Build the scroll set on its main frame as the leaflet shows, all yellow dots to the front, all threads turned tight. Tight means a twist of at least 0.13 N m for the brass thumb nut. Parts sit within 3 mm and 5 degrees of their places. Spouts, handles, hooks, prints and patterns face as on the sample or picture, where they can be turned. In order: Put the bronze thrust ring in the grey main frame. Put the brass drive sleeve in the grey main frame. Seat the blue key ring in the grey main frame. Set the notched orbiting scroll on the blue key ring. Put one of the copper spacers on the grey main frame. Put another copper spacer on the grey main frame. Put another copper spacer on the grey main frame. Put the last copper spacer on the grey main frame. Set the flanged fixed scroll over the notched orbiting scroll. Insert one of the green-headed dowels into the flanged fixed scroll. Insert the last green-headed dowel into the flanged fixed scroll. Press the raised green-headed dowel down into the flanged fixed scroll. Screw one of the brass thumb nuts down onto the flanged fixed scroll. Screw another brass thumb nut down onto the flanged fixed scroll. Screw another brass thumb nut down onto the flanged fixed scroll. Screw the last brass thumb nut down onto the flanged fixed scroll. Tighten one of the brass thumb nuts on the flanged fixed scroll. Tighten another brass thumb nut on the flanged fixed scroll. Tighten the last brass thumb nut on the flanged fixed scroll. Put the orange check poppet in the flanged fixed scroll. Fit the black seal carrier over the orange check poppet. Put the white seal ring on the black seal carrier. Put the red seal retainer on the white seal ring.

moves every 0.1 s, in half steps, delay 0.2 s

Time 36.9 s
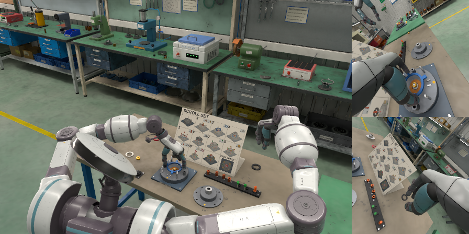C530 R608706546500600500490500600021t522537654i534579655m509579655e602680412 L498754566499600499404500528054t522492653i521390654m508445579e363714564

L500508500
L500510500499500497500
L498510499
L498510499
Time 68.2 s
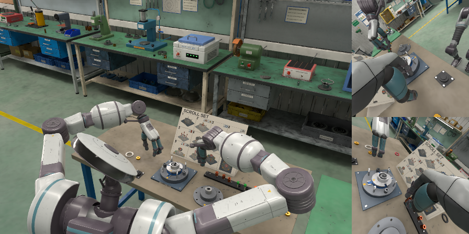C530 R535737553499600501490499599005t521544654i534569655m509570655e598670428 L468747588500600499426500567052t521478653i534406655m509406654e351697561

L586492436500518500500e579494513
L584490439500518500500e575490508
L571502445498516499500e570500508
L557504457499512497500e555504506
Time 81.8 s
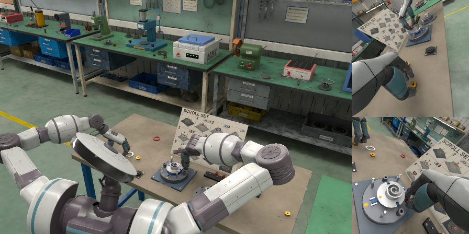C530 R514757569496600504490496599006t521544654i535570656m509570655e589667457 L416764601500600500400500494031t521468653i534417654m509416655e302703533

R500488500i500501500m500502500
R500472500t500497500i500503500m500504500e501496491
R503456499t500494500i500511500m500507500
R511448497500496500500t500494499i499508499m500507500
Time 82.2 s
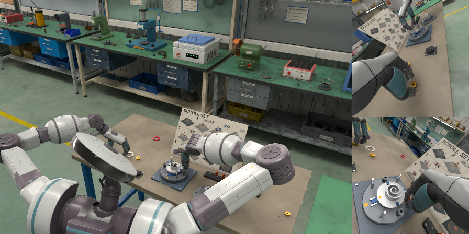C530 R514756569496600503490496599009t521542654i535572656m509572655e589666456 L416764601500600500400500494031t521468653i534417654m509416655e302703533

R525448497500492500500t500497499i499505499m500504500
R553466490498484499500i499500499
R581484486499478497500
R600506482499472497500e539554437
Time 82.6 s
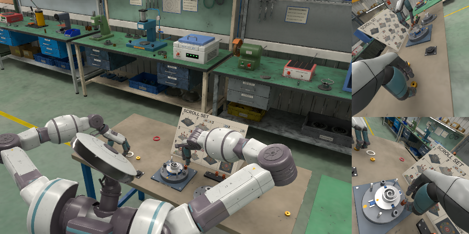C530 R517746569496600504486496599022t521537653i534580655m509579655e591665450 L416764601500600500400500494031t521468653i534417654m509416655e302703533

R608520481499468497500e539566440
R610534481497466498500e535570451
R605540482497468498500e527562460
R591544485498472496500e521554470
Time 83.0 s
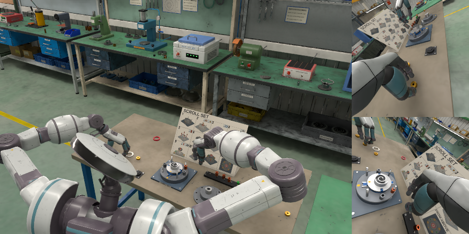C530 R535747566498600503470496595021t521538653i534579655m509579655e597673440 L416764601500600500400500494031t521468653i534417654m509416655e302703533

R574544487498476496500
R547534492499484497500
R526522495
R508512498
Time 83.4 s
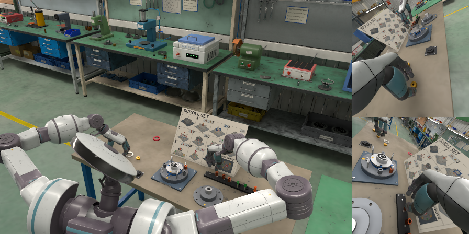C530 R554755563499600501451499587021t521538653i534579655m509579655e602685434 L416764601500600500400500494031t521468653i534417654m509416655e302703533

hold
hold
hold
hold
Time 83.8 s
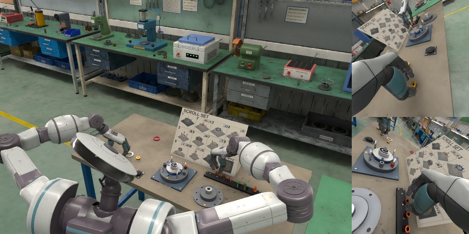C530 R557758562500600501449499586021t521538653i534579655m509579655e602687433 L416764601500600500400500494031t521468653i534417654m509416655e302703533

R500504500
R500510500500498500500
R500520500
R499524502
R499522502
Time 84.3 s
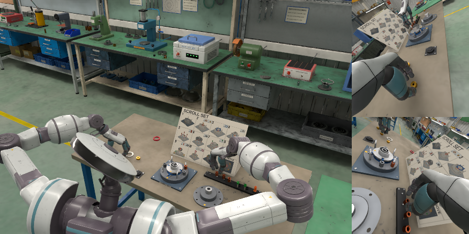C530 R557759562500600501448499586021t521538653i534579655m509579655e602687433 L416764601500600500400500494031t521468653i534417654m509416655e302703533

R500514500
R500506500
R500502500
hold
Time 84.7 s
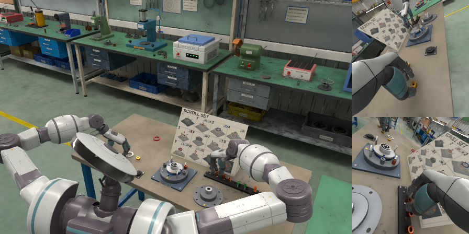C530 R557764562500600501448499585021t521538653i534579655m509579655e602688434 L416764601500600500400500494031t521468653i534417654m509416655e302703533

hold
Rt500503500i500496500m500496500
Rt500504500i500495500m500495500
Ri500495500m500495500
Rt500503501i500495500m500495500
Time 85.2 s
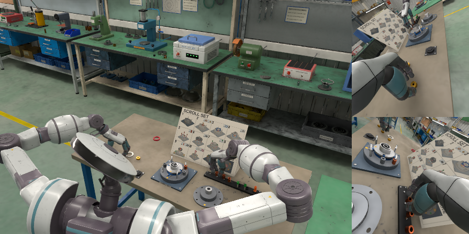C530 R557764562500600501448499585018t521539653i534577655m509577655e602688434 L416764601500600500400500494031t521468653i534417654m509416655e302703533

Rt500503500i500495500m500495500
Rt500504500i500495500m500495500
Rt500505500i500494500m500494500
Rt501503499i500499499m500499499
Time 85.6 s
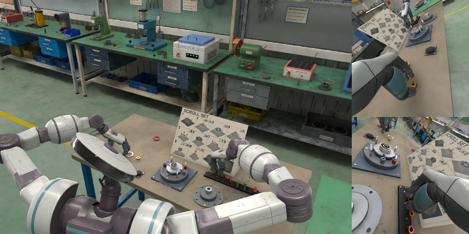C530 R557764562500600501448499585009t521542653i534571655m509571655e602688434 L416764601500600500400500494031t521468653i534417654m509416655e302703533

Rt501507498i499498499m500498498
Rt501508497i499498498
R500498500t501508498i499496499m500496499
R500492500i499495498m500496498
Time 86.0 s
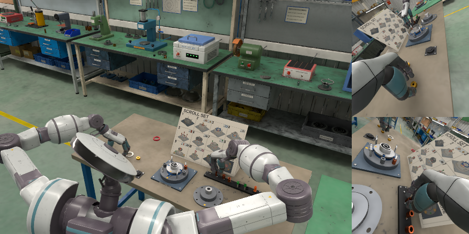C530 R557764562500600501448499585006t521544653i534571655m509570655e602688434 L416764601500600500400500494031t521468653i534417654m509416655e302703533

R497482501
R493470500
R474460500
R451454500
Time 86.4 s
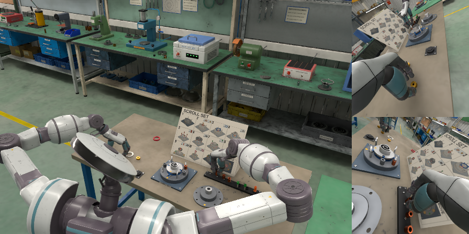C530 R557761562500600501448499585006t521544653i534570654m509569654e602687434 L416764601500600500400500494031t521468653i534417654m509416655e302703533

R425454501498498499500
R405458503
R393462502500496500500
R390464500e480464540
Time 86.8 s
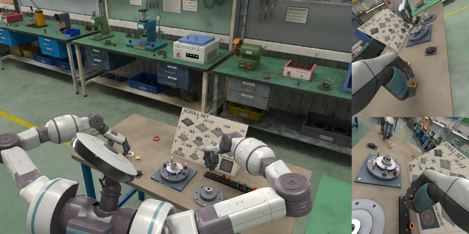C530 R546752562500600501448499585006t521544653i534570654m509569654e601682435 L416764601500600500400500494031t521468653i534417654m509416655e302703533

R391466501
R390472500499498502500
R389478502
R387486501500496500500
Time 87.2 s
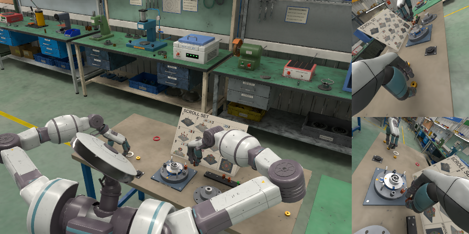C530 R521745562500600501446499584006t521544653i534570654m509569654e595671446 L416764601500600500400500494031t521468653i534417654m509416655e302703533

R386490503
R385492500
R396494502501498503500e455462559
R410500501e461472551
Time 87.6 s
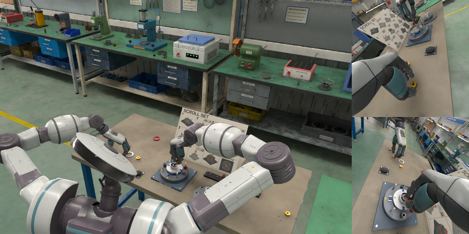C530 R500742562500600500445500583006t521544653i534570654m509569654e589663455 L416764601500600500400500494031t521468653i534417654m509416655e302703533

R436506501e470484541
R462510500
R487510499
hold
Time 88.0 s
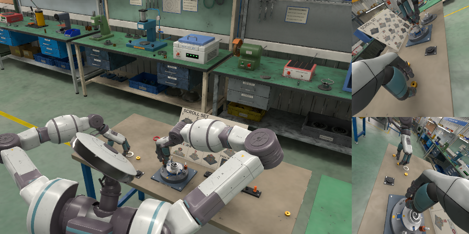C530 R483743562500600500444500583006t521544653i534570654m509569654e579656466 L416764601500600500400500494031t521468653i534417654m509416655e302703533

R500500500
hold
hold
hold
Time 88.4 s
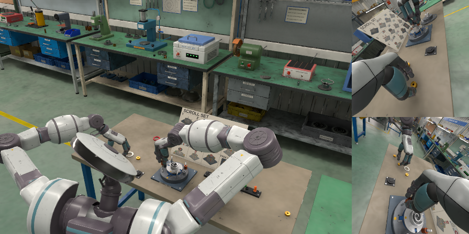C530 R482744562499600500444499583006t521544653i534570654m509569654e579656467 L416764601500600500400500494031t521468653i534417654m509416655e302703533

R502502501
R502506501
R501508503
R499512502
R499516502497500501500
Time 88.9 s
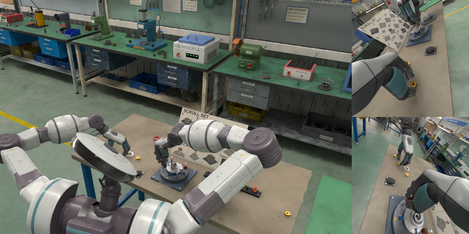C530 R483744562499600500444499583006t521544653i534570654m509569654e579656467 L416764601500600500400500494031t521468653i534417654m509416655e302703533

R500522500
R500528500
R500532500e510528511
R500534500e518546513
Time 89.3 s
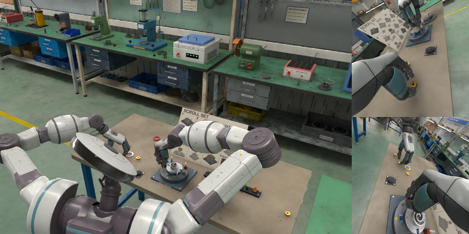C530 R482747563499600499444500583006t521544653i534570654m509569654e579657469 L416764601500600500400500494031t521468653i534417654m509416655e302703533

R500536500e516542512
R500532500
R500524500
R500514500
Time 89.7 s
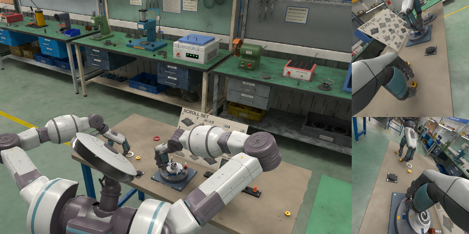C530 R482755563499600499444500583006t521544653i534570654m509569654e581664472 L416764601500600500400500494031t521468653i534417654m509416655e302703533

R500508500
hold
hold
R500500500t501506498i499498499m500498499
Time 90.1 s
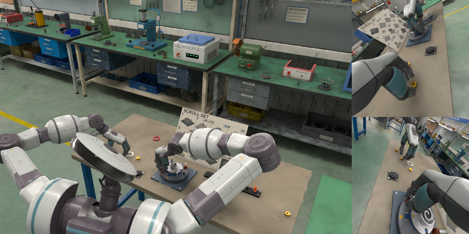C530 R482758563499600499444500583005t521544653i534570654m509569654e581665472 L416764601500600500400500494031t521468653i534417654m509416655e302703533

Rt500502500i500499500m500499500
R500498500t500499500i500501500m500501500
hold
R500498500t500499500i500501500
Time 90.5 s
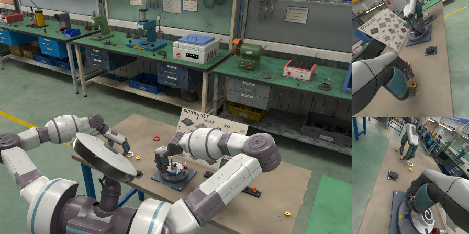C530 R482758563499600499444500583007t521543653i534570655m509570654e581665472 L416764601500600500400500494031t521468653i534417654m509416655e302703533

R500494500t500499500i500501500m500501500
R500478500t500497500i500503500m500503500
R500462500t500493500i500507500m500509500
R504450500t500495500m500507500
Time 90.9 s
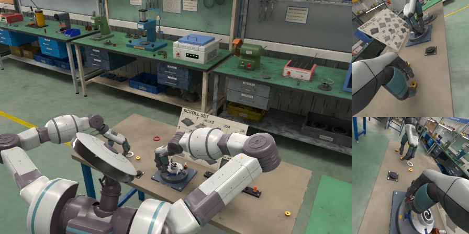C530 R482757563499600499444500583010t521541654i534572655m509571654e581665472 L416764601500600500400500494031t521468653i534417654m509416655e302703533

R513446498500502500500t500498500
R537452497500506500500
R562468494498508499500
R590486492500512500500e539520437
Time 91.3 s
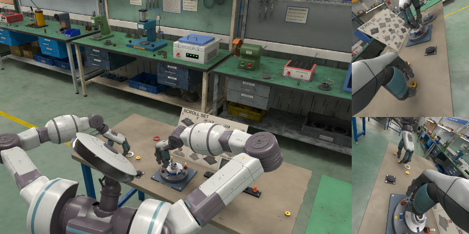C530 R484747563499600500444500583022t521537654i534578655m509578654e581661468 L416764601500600500400500494031t521468653i534417654m509416655e302703533

R602498490500516500500e543528430
R610502490501516498500e542534427
R610502490499516497500
R610506490499516497500
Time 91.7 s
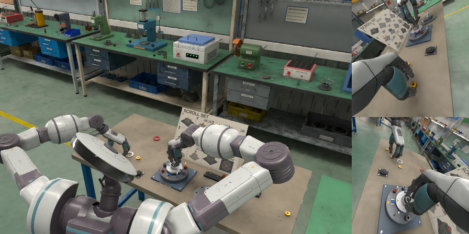C530 R505744561499600500454499589021t521537654i534579655m509578654e591666452 L416764601500600500400500494031t521468653i534417654m509416655e302703533

R608510491500516500500
R608516491500516500500
R608522491501516498500
R608526491499516497500e523542446
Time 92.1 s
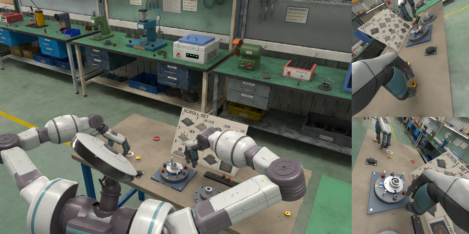C530 R525746560499600500463500593021t521537654i534579655m509578654e596671442 L416764601500600500400500494031t521468653i534417654m509416655e302703533

R607528490501516498500
R605530489501516498500
R604528491501516498500
R590528492498514499500
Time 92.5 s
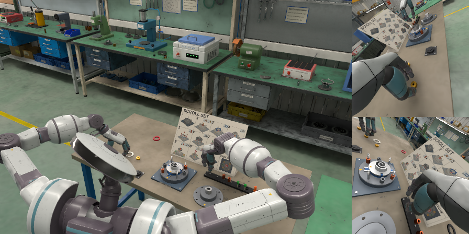C530 R550752558499600501475499597021t521537654i534579655m509578654e602681428 L416764601500600500400500494031t521468653i534417654m509416655e302703533

R571528494498512499500
R544524497
R522516499501504498500
R507508500
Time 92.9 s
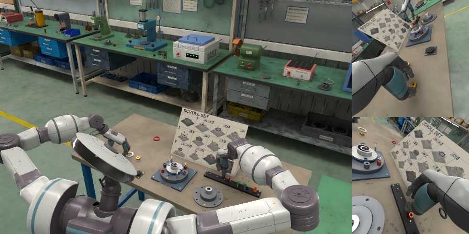C530 R564757556499600500482500598021t521537654i534579655m509578654e603685423 L416764601500600500400500494031t521468653i534417654m509416655e302703533

hold
hold
hold
R498506499
R498512499
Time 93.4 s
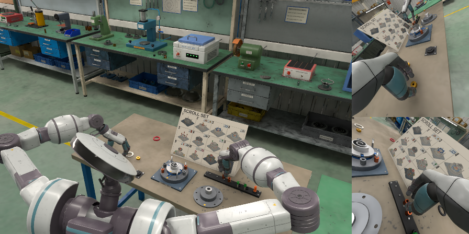C530 R566758556500600501483499599021t521537654i534579655m509578654e603686422 L416764601500600500400500494031t521468653i534417654m509416655e302703533

R498520499
R500524500
R500522500
R500516500
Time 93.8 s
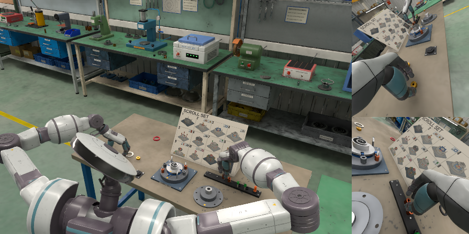C530 R566761556500600501483500599021t521537654i534579655m509578654e603687423 L416764601500600500400500494031t521468653i534417654m509416655e302703533

hold
hold
hold
hold
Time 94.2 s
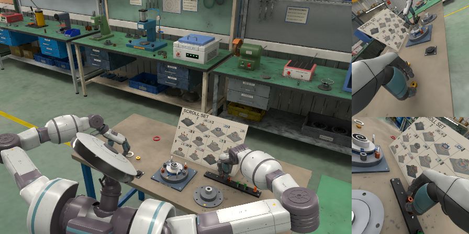C530 R566764556500600501483500599021t521537654i534579655m509578654e603687423 L416764601500600500400500494031t521468653i534417654m509416655e302703533

Rt500504500i500498500m500498500
Rt500507500i500495500m500495500
Rt500507500
Rt500506500i500494500m500495500
Rt500506500i500494500m500495500
Rt500500499i500494500m499500500
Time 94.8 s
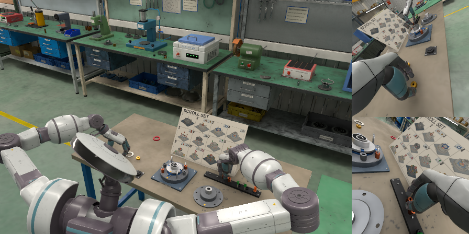C530 R566764556500600501483499599012t521543654i534575655m509575654e603687423 L416764601500600500400500494031t521468653i534417654m509416655e302703533

Rt500503498i499499499m499498499
Rt501507497i499499498m500497498
Rt501508498i499500499
R500496500t501506499m500497499
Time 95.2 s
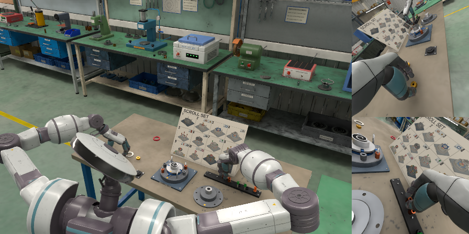C530 R566764556500600501483499599008t521544653i534570655m509573655e603687423 L416764601500600500400500494031t521468653i534417654m509416655e302703533

R499490502i499498500
R490480508500496500500
R479474515500490500500e498492515
R459468529500480500500e494486536
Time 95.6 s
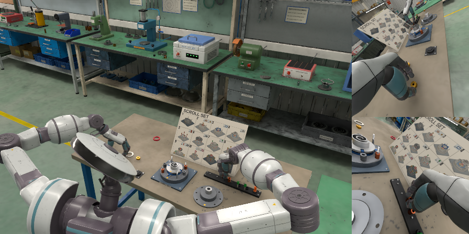C530 R566763556500600501483499599007t521546653i534572655m509573655e603687423 L416764601500600500400500494031t521468653i534417654m509416655e302703533

R443468540500472500500
R430464553500466500500
R423464556500464500500
R421464557500464500500
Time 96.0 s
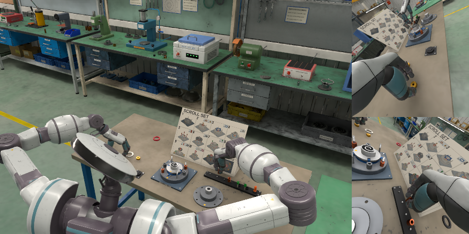C530 R558757561500600501471499596007t521545653i533572655m509573655e602684430 L416764601500600500400500494031t521468653i534417654m509416655e302703533

R422466555502462501500t500506498i500497499m500496498
R420466550502462501500
R418470541499462502500t500507498
R411478530499464502500i499497499m500496498
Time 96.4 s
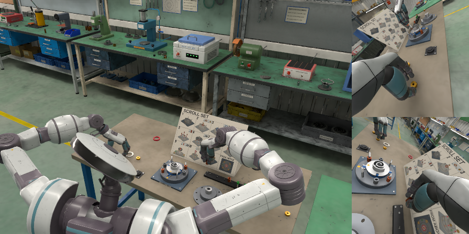C530 R542750573501600501448500585007t521545653i534572655m509573655e597678447 L416764601500600500400500494031t521468653i534417654m509416655e302703533

R408484521502464501500e476506565
R406488512502464501500
R407488511500462500500t500504499i499498499m500497499
R407488511500462500500
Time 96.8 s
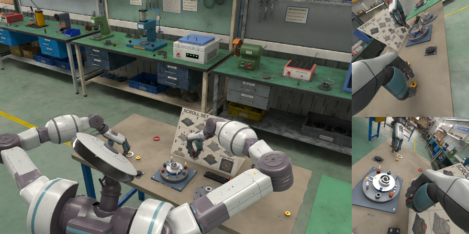C530 R522745580500600501425499566006t521546653i534571655m509573654e590678464 L416764601500600500400500494031t521468653i534417654m509416655e302703533

R407490511500464500500
R418496508499470502500
R435502507499474502500
R460506504500484500500
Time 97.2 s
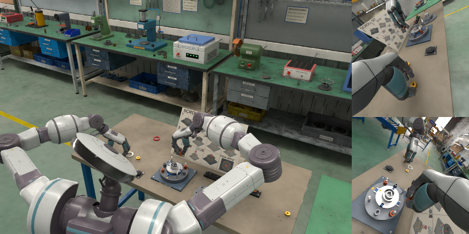C530 R503742581501600502411500545007t521545653i533571654m509573654e583678477 L416764601500600500400500494031t521468653i534417654m509416655e302703533

R480508502500492500500
R493506500
hold
R500500500
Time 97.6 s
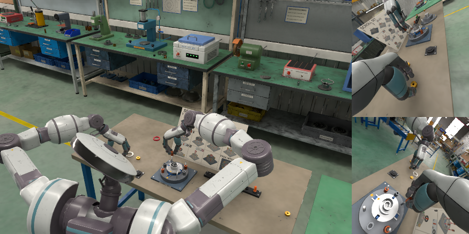C530 R495744582501600501406500535007t521545653i533571654m509573654e581679482 L416764601500600500400500494031t521468653i534417654m509416655e302703533

hold
hold
R501500498502500501500
R501502498503500502500
R501506498503500502500
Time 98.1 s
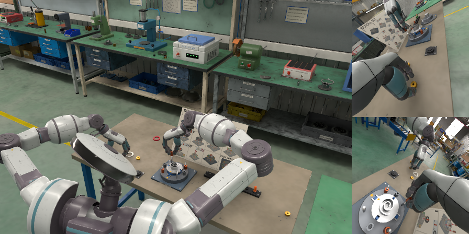C530 R495744582500600501407500536007t521545653i533571654m509573654e581679481 L416764601500600500400500494031t521468653i534417654m509416655e302703533

R501508498504500500500
R501512498504500500500
R501516498
R501522498
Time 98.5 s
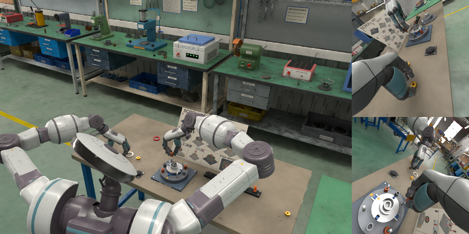C530 R495745582499600504407498535007t521545653i533571654m509573654e582680480 L416764601500600500400500494031t521468653i534417654m509416655e302703533

R500528500
R500534500
R500536500
R500534500
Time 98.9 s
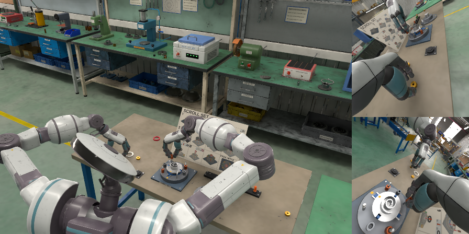C530 R495750582499600505407498535007t521545653i533571654m509573654e583682480 L416764601500600500400500494031t521468653i534417654m509416655e302703533

R500530500
R500524500
R500516500
R500508500
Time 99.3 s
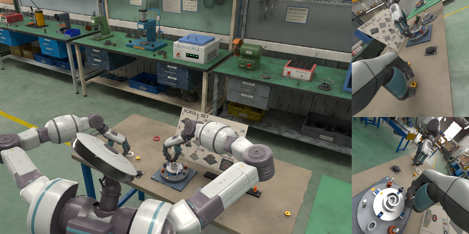C530 R495757582499600505407498536007t521545653i533571654m509573654e583685481 L416764601500600500400500494031t521468653i534417654m509416655e302703533

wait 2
Rt500502499i500499500m500498499
R502500501t501500500i500499500m500499500
Rt500499500i500501500m500501500
R500498500
R500496500t500499500i500501500m500502500
